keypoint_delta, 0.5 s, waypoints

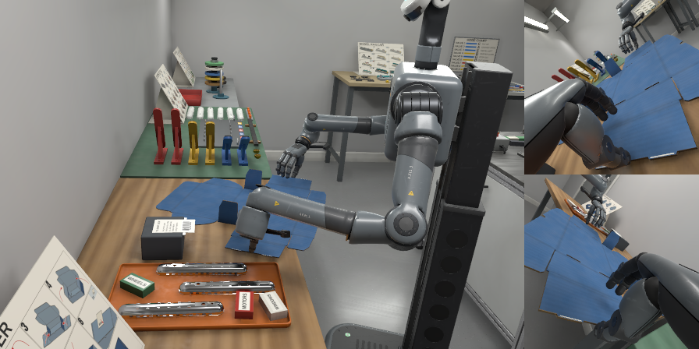R 145 658 1653, -24 92 -32, -52 -40 -76, 54, tips 15 10 124, 27 80 125, 6 80 125, -16 80 121. L 4 655 1144, -5 91 40, 6 41 -91, 56, tips 16 -7 124, 27 -80 125, 6 -80 125, -16 -81 121. Base. Camera 693, 2 37 93, 100 -5 0

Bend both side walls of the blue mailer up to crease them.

R497487486495494501512514524t505516499i500501500m500499500r500500500 L505486514495495502498513477t505481498i500500500m500500500r500500500 B500500500
